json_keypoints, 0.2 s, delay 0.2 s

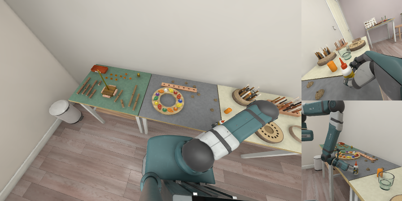R 342 -370 50, 87 -27 -42, -30 -95 0, 26, tips 15 24 124, 24 65 125, 6 65 126. Base. Camera 9 178 873, 53 4 -85, 7 -100 0
{"arm": {"points": [237.6, -336.9, 99.8, 348.4, -347.8, 49.5, 334.6, -391.8, 49.6], "thumb": [15.2, 24.0, 124.4], "index": [23.8, 64.8, 125.5], "middle": [5.7, 65.5, 125.6]}, "base": [0.0, 0.0, 0.000]}

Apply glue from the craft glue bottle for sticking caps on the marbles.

{"arm": {"points": [237.6, -336.9, 91.1, 346.1, -355.0, 40.5, 336.6, -385.0, 40.7], "thumb": [15.2, 28.5, 123.9], "index": [23.8, 62.4, 125.0], "middle": [5.7, 63.5, 125.1]}}
